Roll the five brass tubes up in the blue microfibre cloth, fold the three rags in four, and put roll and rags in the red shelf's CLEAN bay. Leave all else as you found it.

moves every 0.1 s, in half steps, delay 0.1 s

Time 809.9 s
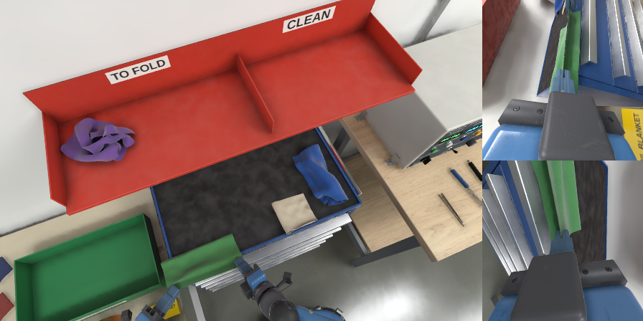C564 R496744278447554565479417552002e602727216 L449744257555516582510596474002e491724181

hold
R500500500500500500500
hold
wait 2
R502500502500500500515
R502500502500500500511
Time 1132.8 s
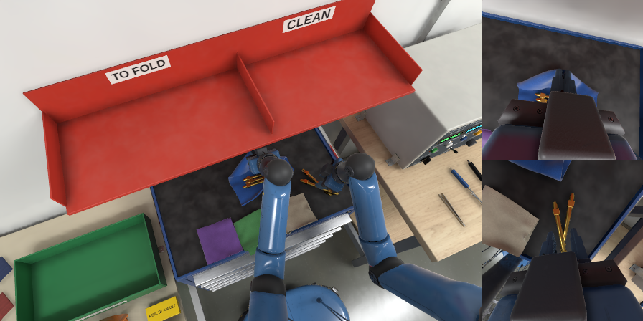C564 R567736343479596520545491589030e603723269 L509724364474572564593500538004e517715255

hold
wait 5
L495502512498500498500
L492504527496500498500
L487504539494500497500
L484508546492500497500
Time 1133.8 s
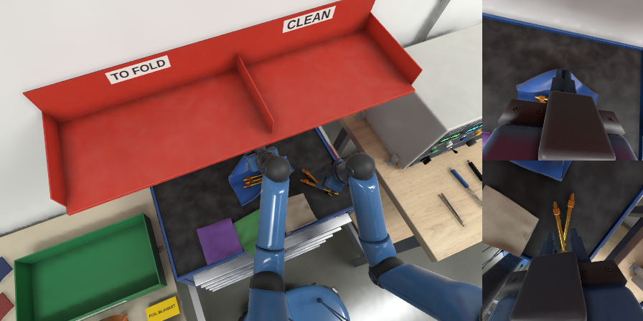C564 R567735343479596520545491589030e603723269 L508724367474573563593500538004e517713258

L484514546492500497500
L484518544491500495500
L484522542490500495500
L485524537490500495500
L487526531490500495500
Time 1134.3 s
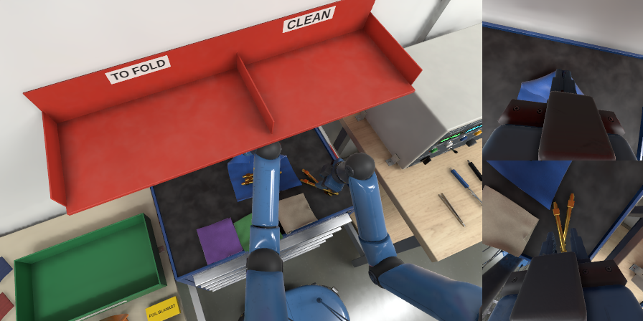C564 R567736343479596520545491589030e603723269 L503729380477580555592500538004e514702270

L488526527492502497500
L492522521492502497500
L493520515492500497500
L495522512492500497500
L495522512494500497500
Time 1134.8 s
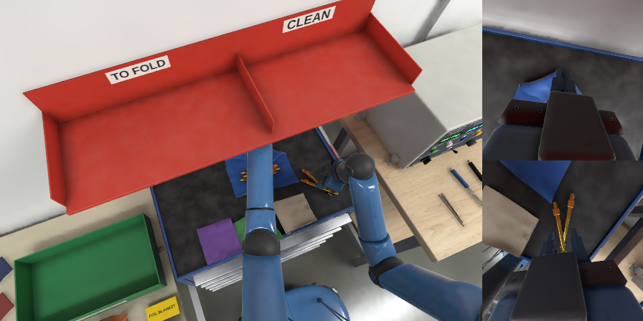C564 R567736343479596520545491589030e603723269 L500736387480586548593500538004e512692279

L495516510494500497500
L497512508
L498506504498500498500
hold
hold
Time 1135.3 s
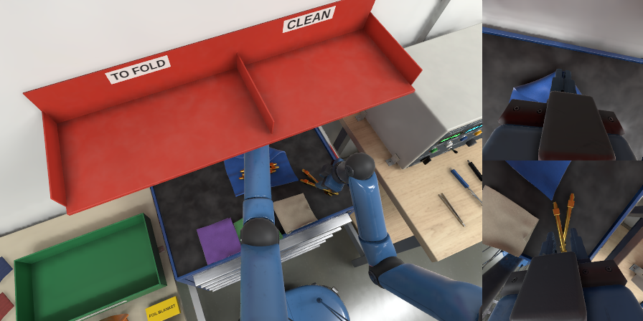C564 R567736343479596520545491589030e603723269 L499741390483588543593500538004e511684284

hold
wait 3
L500500500500500500524
hold
L500498500
hold
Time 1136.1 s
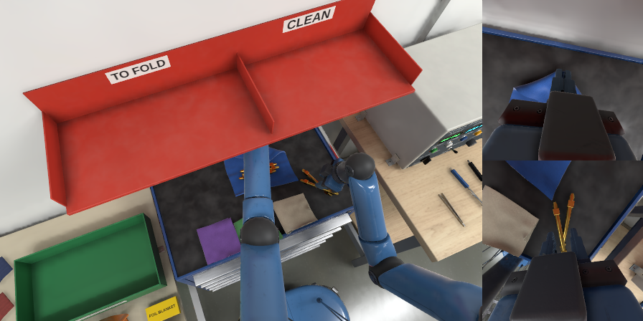C564 R567736343479596520545491589030e603723269 L499741390483588543593500538008e511684284

hold
hold
hold
hold
L498496504504500504500
L495490507509500505500
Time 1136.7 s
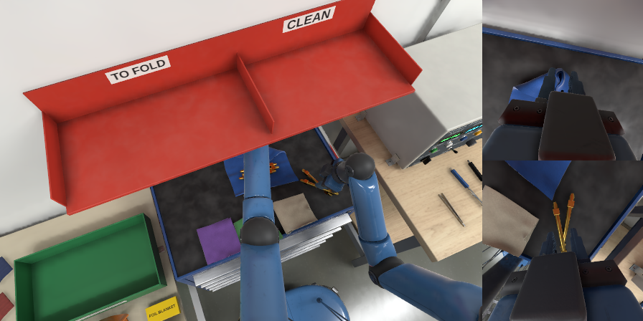C564 R567736343479596520545491589030e603723269 L499740390483588543593500538028e511684284

L490484503514500505500
L484480495519500506500
L478480482519500508500
L477478470519500508500
L479478464519500508500
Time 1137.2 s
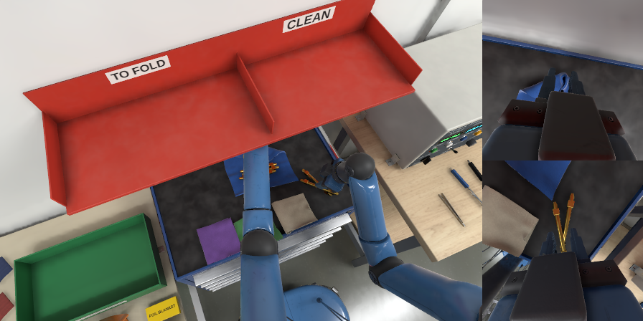C564 R567736343479596520545491589030e603723269 L496736389478581555593500538028e511695277

L481478462517500507500
L486482455
L494486450500500500500
L500490450496498498500
L502492450494498499500
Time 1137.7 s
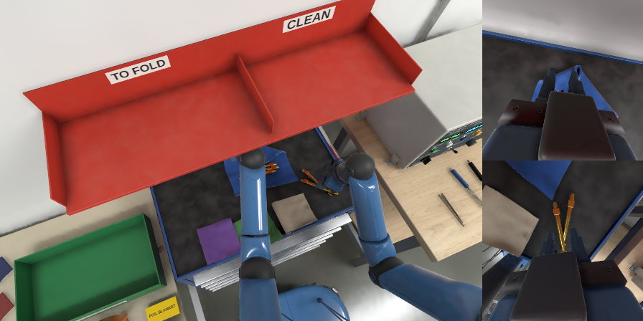C564 R567736343479596520545491589030e603723269 L492731377475573563593500537028e510709263

L500494458494500499500
L501496468494500499500
L500498482
hold
hold
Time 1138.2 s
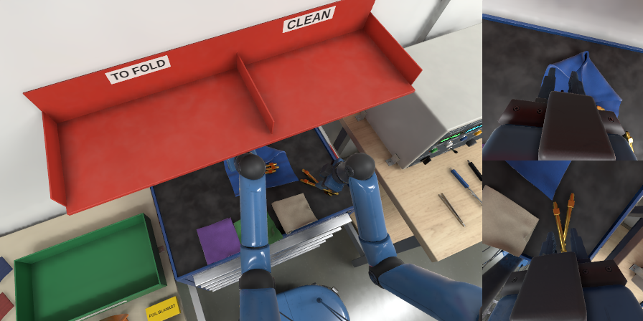C564 R567736343479596520545491589030e603723269 L492729367475576560592500538028e510713257

hold
L506506501494500497478
L512516503488500495500
L520524504483500493500
L525528506479502490500
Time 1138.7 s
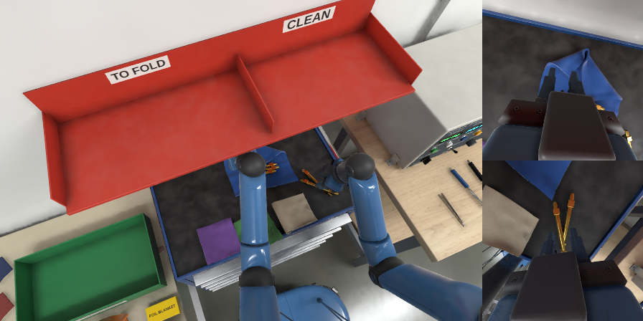C564 R567736343479596520545491589030e603723269 L493731367477580556592500538026e510711260

L525532506477502490500
L522530504477500490500
L518526504479500492500
L514522503483500493500
L508520503487500493500
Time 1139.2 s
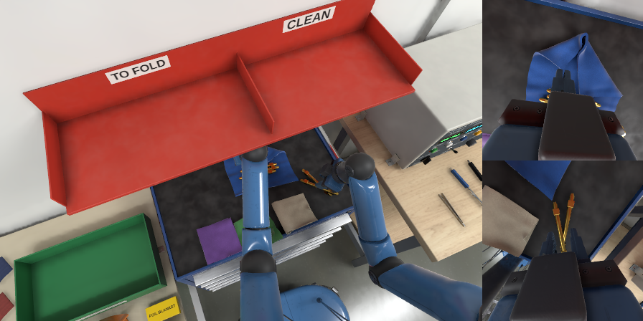C564 R567736343479596520545491589030e603723269 L499740369484591538593500538003e511704269

L504518504488500495500
L504518502488500495500
L504516502490500495500
L502514502492500497500
L502510502494500497500
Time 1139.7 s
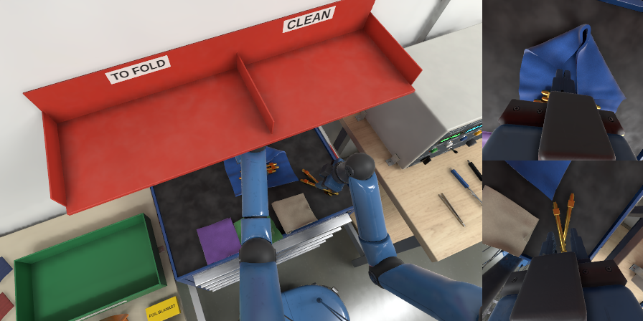C564 R567736343479596520545491589030e603723269 L501745370489596527593500538003e510698275

hold
hold
hold
L494500505502500502500
L489500513504500504500
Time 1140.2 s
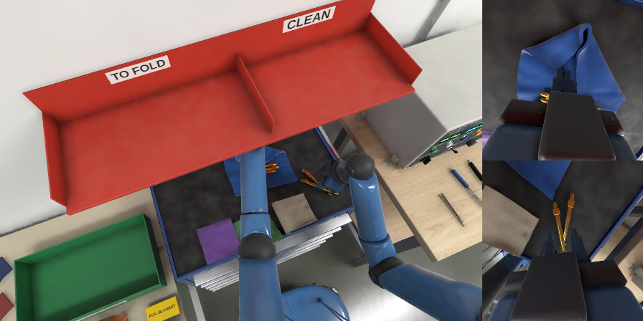C564 R567736343479596520545491589030e603723269 L501747370490597524593500538003e510695276

L484498520506500503500
L480498524508500503500
L476498526510500503500
L476498524510500505500
L478498524510500505500
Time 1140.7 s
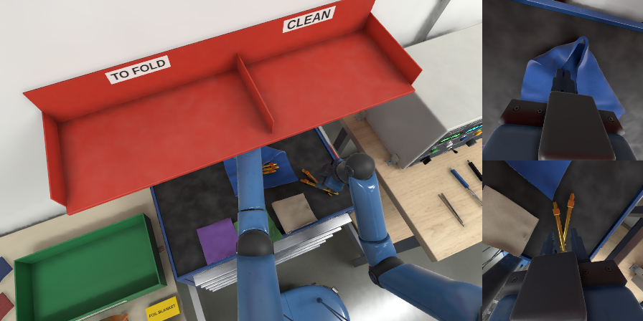C564 R567736343479596520545491589030e603723269 L496746377487594531593500538003e508693278

L478498526512500505497
L476496526515500507500
L476496524515500507500
L476498524515500507509
L476498524517500507500
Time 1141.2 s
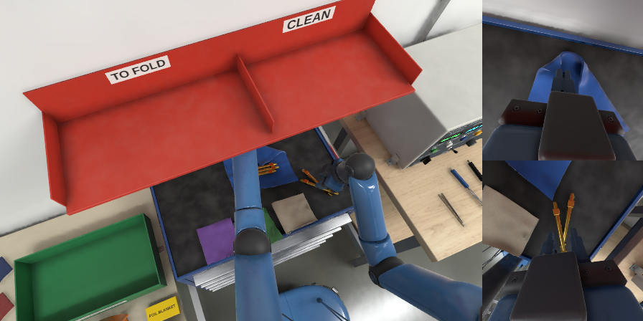C564 R567736343479596520545491589030e603723269 L489746384482589542593501538001e506692279

L482496520514500505500
L487498513508500503500
L493498507504500502500
hold
hold
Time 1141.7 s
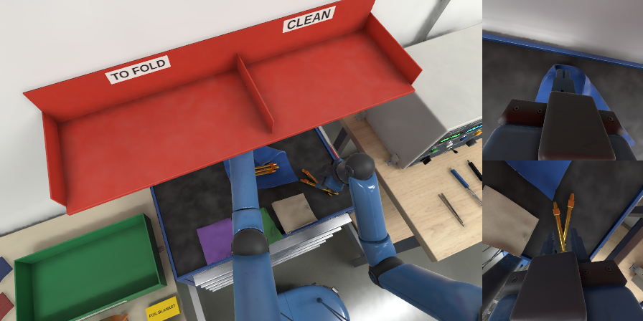C564 R567736343479596520545491589030e603723269 L485746388479584550593500538002e505692279

L491498509506500501500
L480498520512500505500
L476498524512500505500
L478498522512500505500
L487498513
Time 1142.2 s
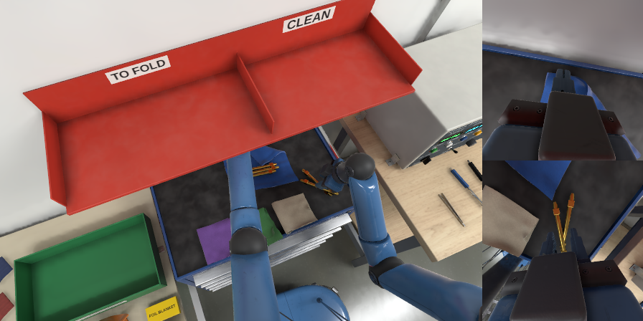C564 R567736343479596520545491589030e603723269 L481745392477579557593500538002e504691279

hold
hold
hold
R492498505502508500476 L495490490502500500524
R485496509506516501500 L490480483504500502500
R475496514508522501500 L488472473506500501500
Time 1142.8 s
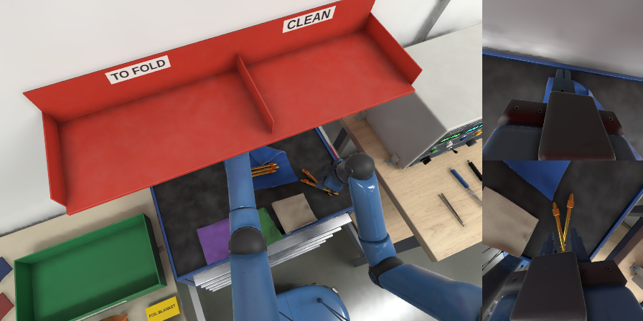C564 R566736343480596521548490587030e603723269 L480744392476577559593500538002e503692279

R467496517508528503500 L485466463506502501500
R460496520509528505500 L485472445
R452498520507526507500 L486478433498500500500
R447498519503526508500 L483484425496498498500
R445500519503526508500 L485486421494500499500
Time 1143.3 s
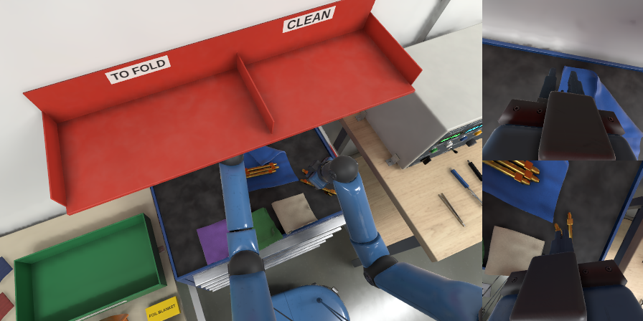C564 R556735348483593533568487573002e599722269 L476737380476575561593500537026e503706266

R444500521503526510500 L487490419494500499500
R444502521503526510500 L487490419494500499500
R440502525503524508500 L491492422494500497500
R434502528503520508500 L498498430492500497500
R431504532501516508500 L504504437490500497500
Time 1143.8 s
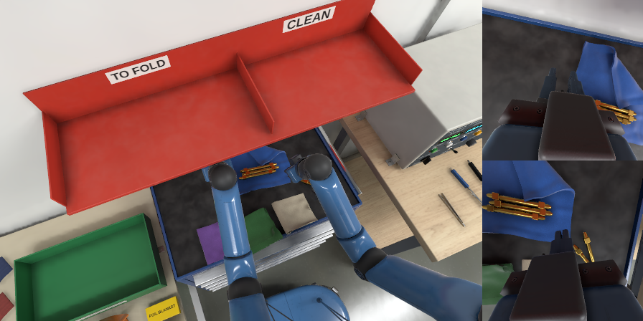C564 R540735355484591539584492553002e590718274 L473734358477579558593499537026e502716251

R427506535501514508500 L509508441488500495500
R425506537501512508500 L511510445488500495500
R425506537501512508500 L511510445488500495500
R427510533496510504500 L513510443488498495500
R430516528494506501500 L515510442490498497500
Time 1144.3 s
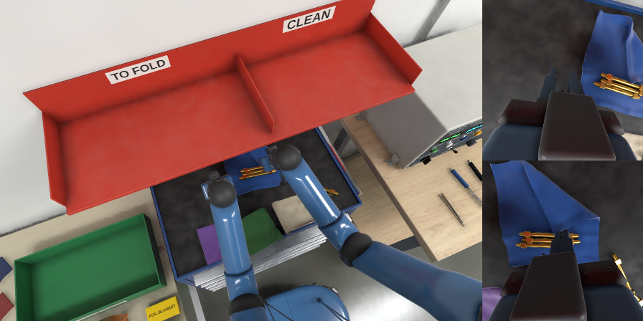C564 R520737364484590541591498540002e578709282 L475735341481585549593500537026e503721242

R442518521492502499500 L516510452492500497500
R459516514490500499500 L515508465
R478508506494500499500 L508504481
L503500494498500500500
hold
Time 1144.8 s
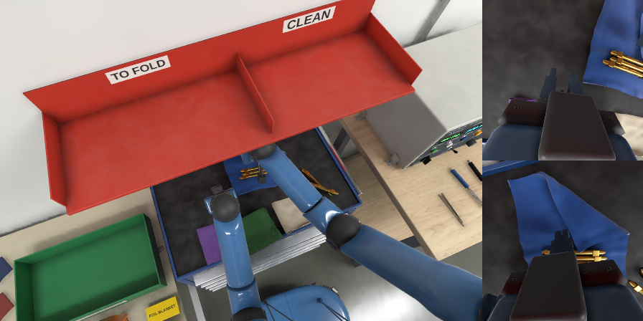C564 R506742369486593535593500537002e568696290 L478738330482588544593500538026e505724235

hold
R502510498496500498500 L500500500
R502518496492498499500
R502522496492498497500
R502520496492500497500
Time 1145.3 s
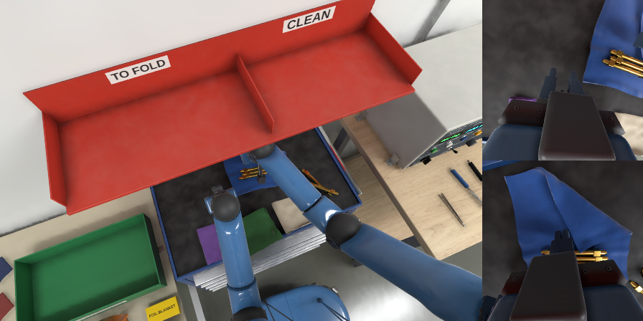C564 R506743369487594532593500538002e567696291 L479737330482588544593500538026e505724236

R502510498
R502502498
hold
hold
R505500506
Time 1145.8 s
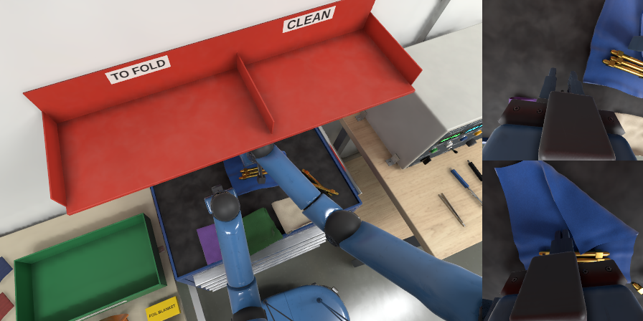C564 R506746368488595529593500538002e567694292 L479737330482588544593500538026e505724236

R509500513
R516498519502500502500
R520498522504500502500
R520500522506500501500
R520498522506500501500
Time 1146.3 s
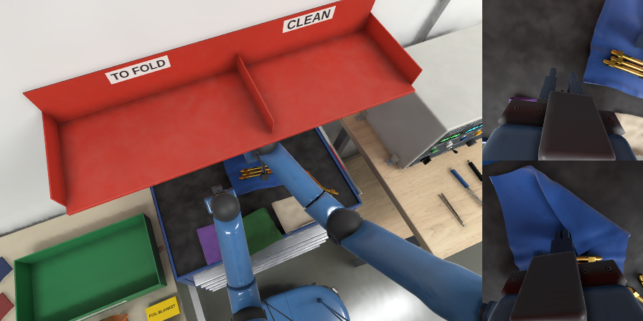C564 R509746372487595530593500538002e569694293 L478737330482588544593500538026e505724236

R520498524506500501500
R519498528506500503500
R519498532508500503500
R519498534508500503500
R519498536510500503500
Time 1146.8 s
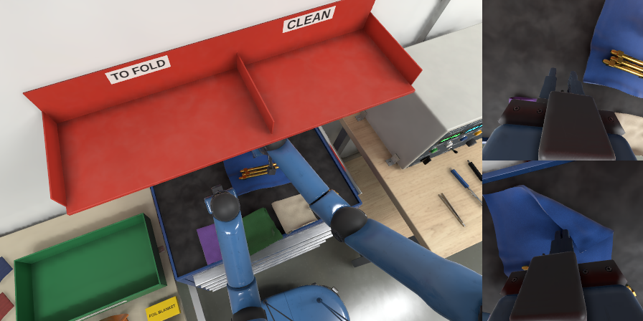C564 R515746380485592536593500538002e572695295 L478737330482588544593500538026e505724236

R519498536510500503500
R519500534510500505500
R517498535510500505500
R519498534510500503500
R517496535510500503500
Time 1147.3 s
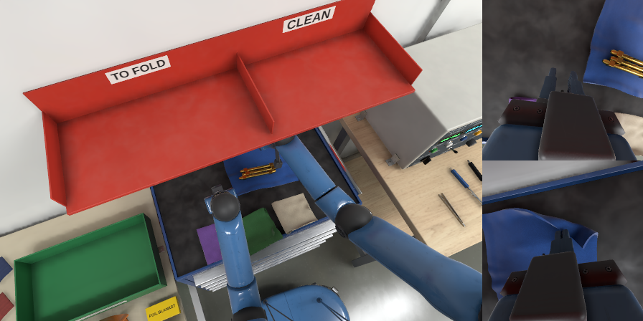C564 R520746390482588544592500538002e575695297 L479737330482588544593500538026e505724236

R517498535510500505500
R519498536510500505500
R519498536510500503500
R517498535510500503500
R517498535510500505500
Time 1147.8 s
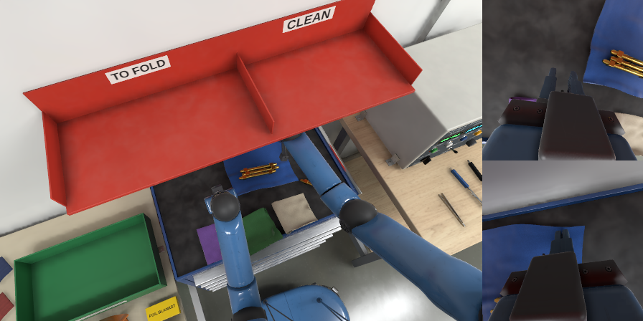C564 R525746400479582553592500538002e578694300 L479737330482588544593500538026e505724236

R517498533509500505500
R515498529506500503500
R512498521506500501500
R505498510
R502498502
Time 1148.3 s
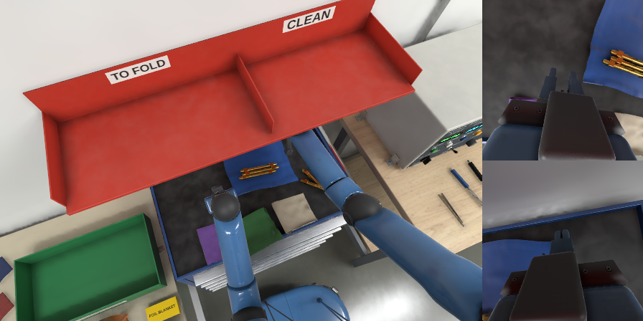C564 R529745408476577559592500538002e581692304 L479737330482588544593500538026e505724236

R500498500
hold
R500498500500500500524 L500500500500502500536
R504496498 L504500500498506502500
R508492497502500502500 L506500501496512504500
